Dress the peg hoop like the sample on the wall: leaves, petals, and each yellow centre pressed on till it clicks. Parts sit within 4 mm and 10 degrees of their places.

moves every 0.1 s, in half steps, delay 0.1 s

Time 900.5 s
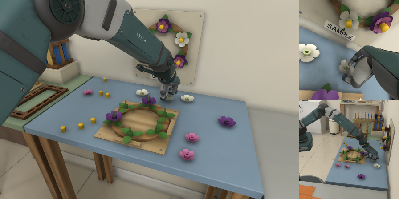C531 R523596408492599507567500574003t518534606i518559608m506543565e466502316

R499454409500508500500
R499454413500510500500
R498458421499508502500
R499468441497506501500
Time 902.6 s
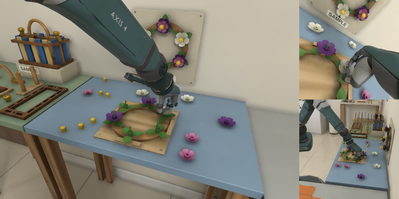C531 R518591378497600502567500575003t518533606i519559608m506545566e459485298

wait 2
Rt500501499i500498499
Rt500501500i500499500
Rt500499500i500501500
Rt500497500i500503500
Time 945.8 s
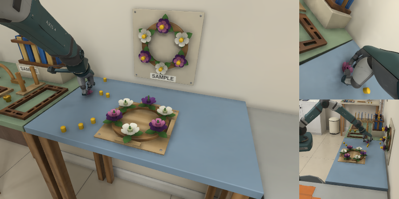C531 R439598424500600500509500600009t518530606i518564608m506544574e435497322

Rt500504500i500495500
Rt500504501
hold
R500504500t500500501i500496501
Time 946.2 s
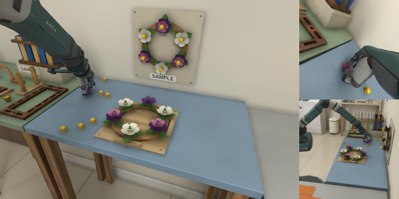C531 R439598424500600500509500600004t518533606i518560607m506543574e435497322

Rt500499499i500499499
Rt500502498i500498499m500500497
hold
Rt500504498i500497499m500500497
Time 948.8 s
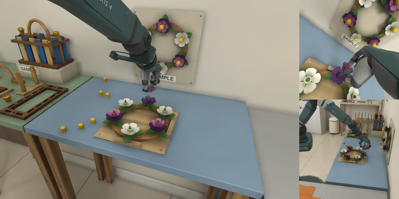C531 R506580397500600500552500586004t518533607i518559608m507545564e454486303

R503500499500500500500
hold
R500500500
R489504495500498500500
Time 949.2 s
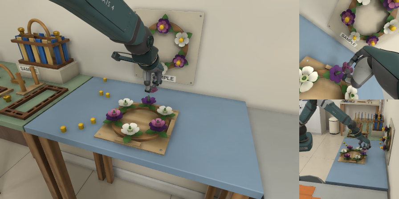C531 R507580396500600500552500585004t518533607i518559608m507545564e454486303

R480508492m500500501
R483512493500498500500
R493516497
R498520499
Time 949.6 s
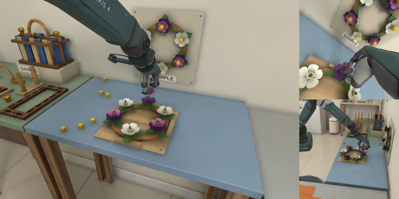C531 R504581395500600500551500586004t518533607i518559608m507545565e453486302

R498522499
R498522499499496497500
R500522500498492495500
R500514500
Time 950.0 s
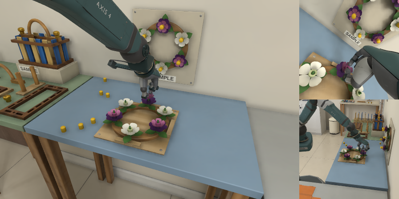C531 R504586395501600500550500586004t518533607i518559608m507545565e454487304

hold
hold
hold
Rt500501499i500499499
Rt500499500i500499500
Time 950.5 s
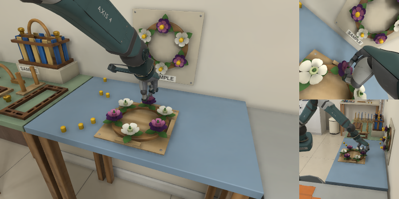C531 R504587395502600499548500588004t518533607i518559608m507545565e455487304

R500492500t500498500i500502500
R500478500
R491474507500498500500t500497500i499505500m500500502
R472484516500494500500t500498500m500499505
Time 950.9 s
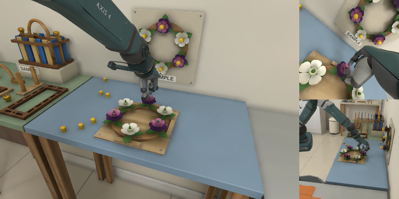C531 R504585395502600499548500588007t517531606i518561608m507545565e454487303

R449502529500490500500t500499500m500499507
R430516538499486502500i500501500
R418524546499484502500m500500504
R413526548501484503500
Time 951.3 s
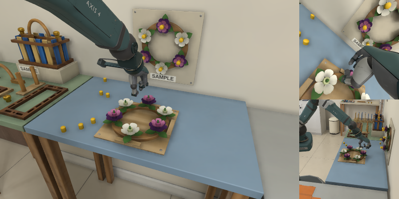C531 R493586401502600499541500591009t518530606i518564608m507543572e451487305

R413524548501484503500
R412524550501484503500m500500501
R415522547501486503500
R420518542501486503500
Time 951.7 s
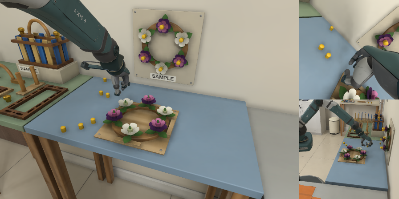C531 R475591411501600499530500595009t518530606i518564608m507544574e447490312

R433512535502488501500
R452508526502492501500
R472504514
R486500507500498500500
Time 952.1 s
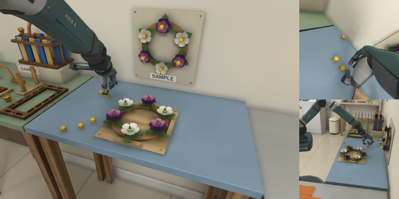C531 R463593418500600500523500597009t518530606i518564608m507543574e443493316

R495500502
hold
hold
R500512500
R498524499
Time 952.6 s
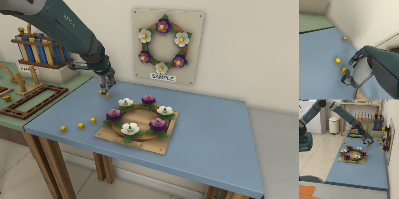C531 R462593418500600500522500597009t518530606i518564608m507543574e442493317

R498530499
R500524500
R501514498
hold
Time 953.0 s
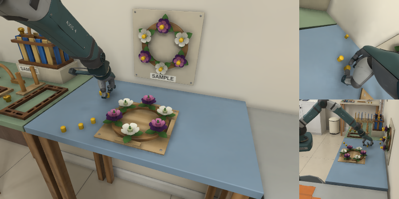C531 R462598418500600500522500597009t518530606i518564608m507543574e443495319

hold
Rt500505500i500495500
hold
Ri501495500
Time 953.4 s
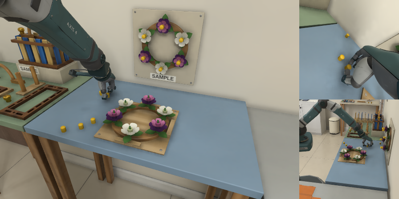C531 R462599418500600500522500597006t518532606i518562608m507543574e443495319

Rt500499500i500499500
Rt500500498i500498498m500500499
Rt500501498i500497498m500500497
hold
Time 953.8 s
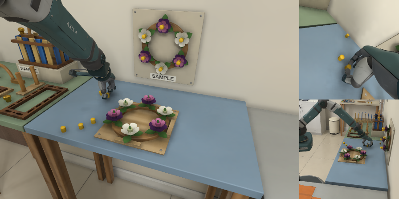C531 R462599418500600500522500597005t517532606i518560608m507543573e443495319

Rt501503499i501497499m500500497
Rm500500497
Rm500500497
Ri500496499m500500497
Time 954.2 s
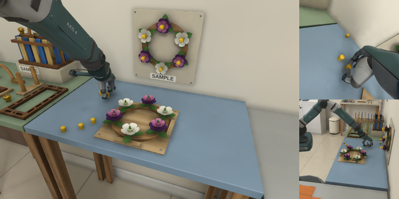C531 R462599418500600500522500597003t518533606i519560607m507544569e443495319

Rm500500497
R509492495500502500500
R521480487500504500500m500501498
R543468470500510500500
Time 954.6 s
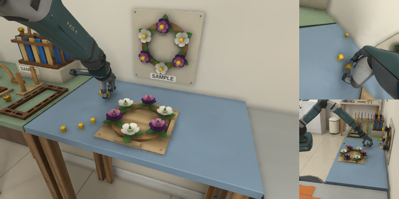C531 R463598417500600500523500597003t518533606i518559608m507544566e443495319

R564462455500514500500
R580460444500516500500
R583462441500518500500
R586466440500518500500
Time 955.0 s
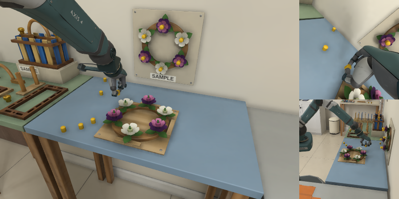C531 R476590408500600500533500594004t518533606i518559608m507545565e446489311

R588470439498520499500
R591472438498520499500
R591476438500520500500
R592484436500520500500
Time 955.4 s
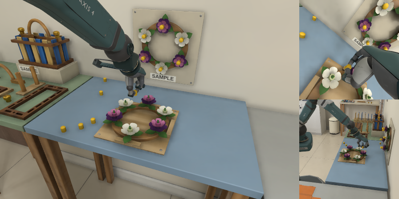C531 R494584395500600500546500589004t518533606i518559608m507545565e450485303

R591492438498520499500
R588500439498520499500
R581504445500518500500
R562504456500514500500
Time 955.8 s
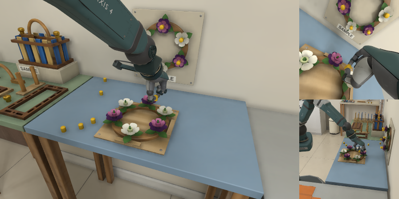C531 R512583383500600500559500581004t518533606i518559608m507545565e454483297

R540504471500508500500
R521504485
hold
R503500499500500500500
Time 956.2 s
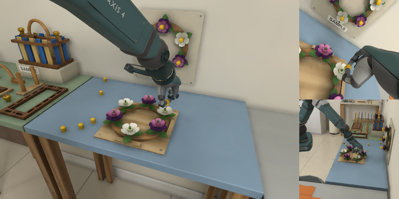C531 R519584378500600500563500578004t518533606i518559608m507545565e457484296

hold
R500502500
R494506500
R487512499500498500500
R490516498
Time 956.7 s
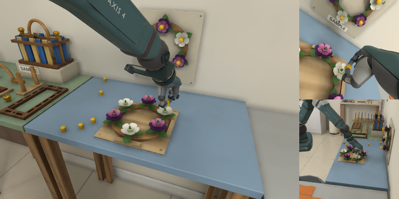C531 R519584378500600500563500578004t518533606i518559608m507545565e457484296

R497516501
R500516500
R500514500t499502500i501496498m500500499
hold
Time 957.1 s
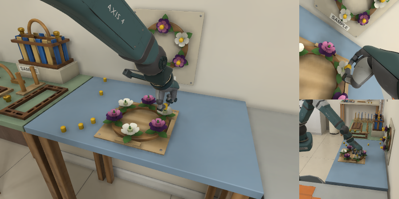C531 R518587378500600500563500578004t518533606i518559608m507545565e457484297

hold
R500500500
hold
Rt500502499i500497498
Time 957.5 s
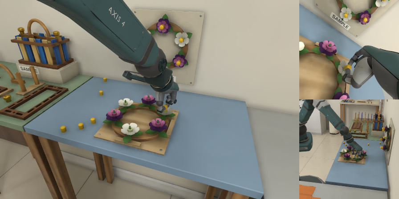C531 R518588378500600500563500578004t517533607i518559608m507545564e458485297

Rt500501500i500499500
Rt500499500i500501500
Rt500497500i500503500
hold
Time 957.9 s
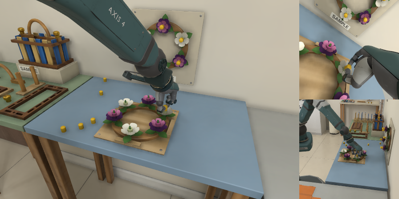C531 R518588378500600500563500578005t517532607i518560608m507545564e458485297

hold
R500498500t500501500i500501500m500499503
R500484500t500501500m500499506
R499472502t500505500i500495500m499499509
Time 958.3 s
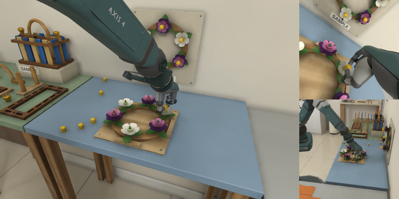C531 R518588378500600500563500578008t517530607i518562608m507544565e458485297

R499478502t500505500i500495500
Ri500495500
Ri501495500
Rt500502500i501495500
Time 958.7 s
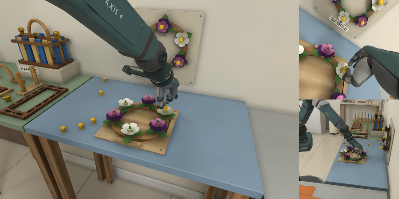C531 R518585378500600500563500578001t518535607i518558608m506543573e457484296

Ri501495500
Rt500498499i500499499
Rt500501498i500497498m500500499
Rt500503500i500498500m500500501
R500506500
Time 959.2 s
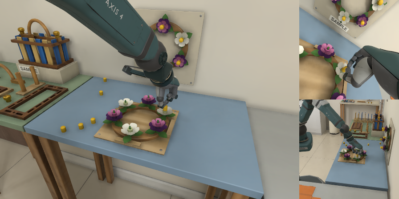C531 R518585378500600500563500578000t517536606i519553607m506543573e457484296

R500512500t500503501
R500516500t500504500i500499500
R498520499t500504500
R498524499t500499500
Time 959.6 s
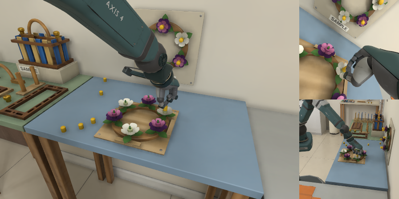C531 R518585379500600501563499578000t517539606i519552607m506543574e457484296

R501528498t501501499i500498499m500501499
Rt501502499i500497499m500500497
hold
R499524497m500500497
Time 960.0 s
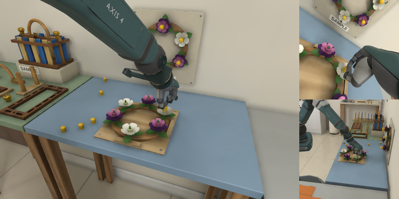C531 R518586379501600501563499578000t517539604i520551605m506543572e457484297

Rm500500497
R499522497
R499508497t501500501i500501501m500500499
R497494501497498501500t501495502i499508502m500500502
R482492516498492499500t500490504i498512502m500500505
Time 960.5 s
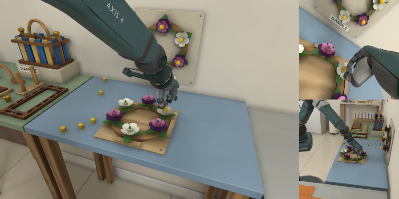C531 R518586379500600500563500578000t517539604i519552606m506543569e457484297

R468490534497486497500t500491502i498511502
R457494547496476494500m500500502
R452498554493470491500t500498499m500500501
R448498556494466489500i500501500
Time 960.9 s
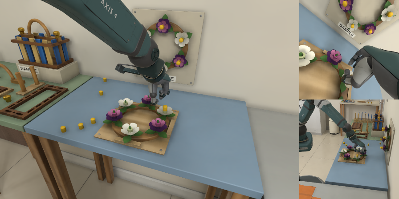C531 R511585386504600498552500585008t518530607i518563608m506543574e455484298

R445498559495466487500
R445500559495466487500
R443502559497466486500
R442502560497466486500
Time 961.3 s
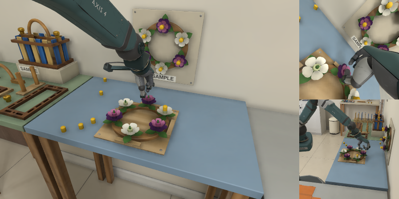C531 R501584398514599495529500596009t518530606i518564608m506543574e453486304

R442502560497468486500
R442504562498466484500
R439506563500466485500
R436506564502468486500
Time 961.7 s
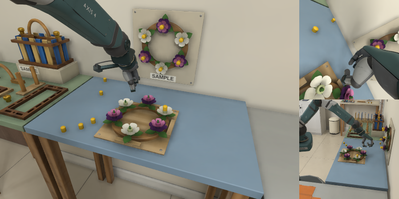C531 R489585410526597498505501600009t518530606i518564608m506543574e450489310

R436508564502468484500
R436508566502468484500
R434510570502468484500
R431512571505468483500
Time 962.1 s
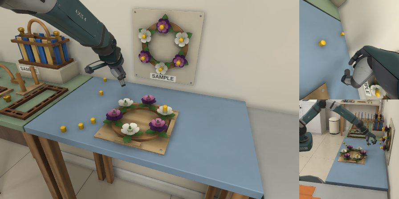C531 R477586425537593507481500598009t518530606i518564608m506543574e446494317

R429514572508468482500
R426514573508468482500
R425516575507470483500
R431518573508476486500
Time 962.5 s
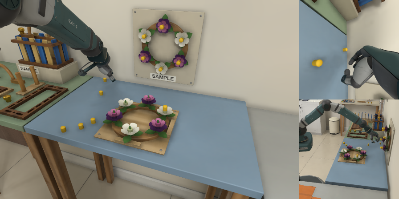C531 R463589440546587520459501591009t518530606i518564608m506543574e441501326

R436518566506480490500
R449514550504486495500
R465508533
R482504516
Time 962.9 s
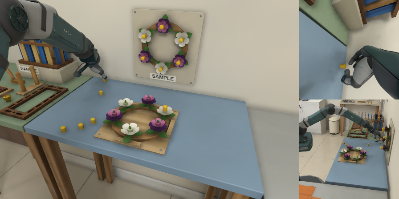C531 R451592453548583529448501585009t518530606i518564608m506543574e437511334

hold
hold
hold
R506512500
R514524504
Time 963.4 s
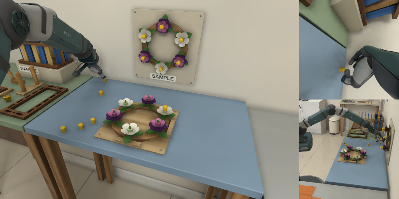C531 R450592454547583529448500585009t518530606i518564608m506543574e436513335

R517530507500502500500
R514524508
R509512504
hold
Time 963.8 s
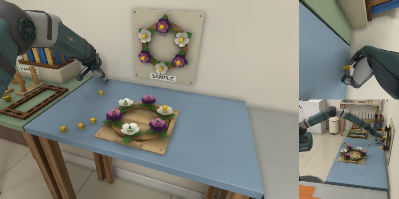C531 R452598456548583529449500586009t518530606i518564608m506543574e437516337

hold
R500500500t500505500i501495500
R500500500500500500500
Ri501495500
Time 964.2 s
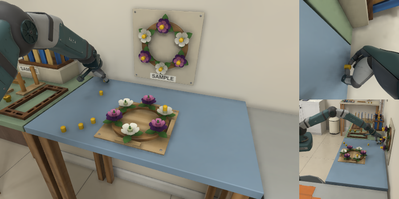C531 R453598456548583529449500586006t518532606i518562608m506543574e437517337

R500500500t500499500i500499499
Rt500500499i500497498m500500499
Rt500501498m500500497
hold
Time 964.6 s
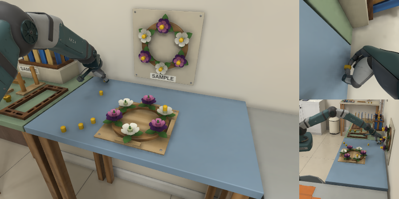C531 R453598456548583529449500586004t518532606i518560608m506543574e437517337

Rt500503499i500496499m500500497
Rm500500497
Rm500500497
Rm500500497
R503498499
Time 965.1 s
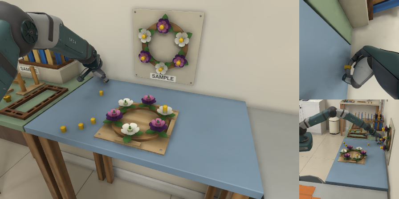C531 R453598456548583529449500586003t518533606i518559608m506543569e437517337

R507492494m500500497
R513486484500502500500
R533480462500506500500
R553476440500510500500m500501498
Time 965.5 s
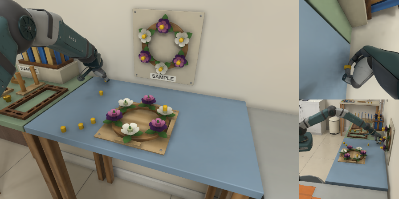C531 R455596453548583528450500586003t518533606i518559608m506543566e438515336

R563476427500512500500
R566476424500512500500
R569476423498512499500
R569476423498514499500
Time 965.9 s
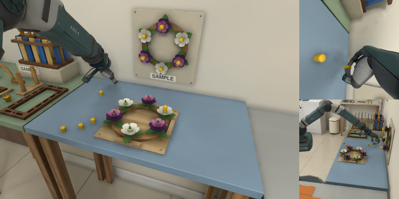C531 R468591438551583525457499590003t518533606i518559608m506544564e442503327

R572478422500514500500
R572478422500516500500
R572478422497516501500
R570480421497516501500
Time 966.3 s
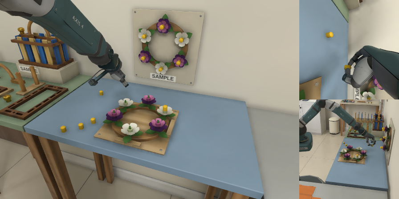C531 R482586422553583519467499594003t518533606i518559608m506544564e445493316

R572480422498516499500
R571480423500516500500
R568480426500516500500
R561484432498514499500
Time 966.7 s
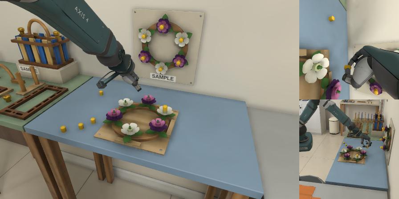C531 R496582405554583513478499598003t518533606i518559608m506544564e448486306

R548488448498512499500
R534492466500508500500
R518496482
R508498492498502499500
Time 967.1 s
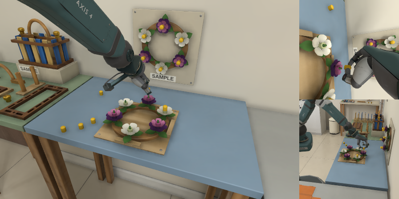C531 R505580396555583509485499599003t518533606i518559608m506544564e449483300

hold
R502500501
hold
hold
R498508499500500500500
